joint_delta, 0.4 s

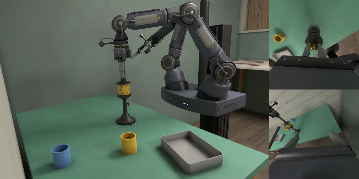R joints 59 -32 -25 129 48 77 85, 223 -379 295, 86 20 -46, 5 -95 -32, 110. L joints -37 48 -24 58 -1 84 163, 552 30 236, 0 0 -100, -60 -80 0, 24. Torso joints 435. Base. Camera 940 815 375, -48 -84 -24, -86 51 -5

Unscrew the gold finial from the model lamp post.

L521494546499467503296515 B500500500
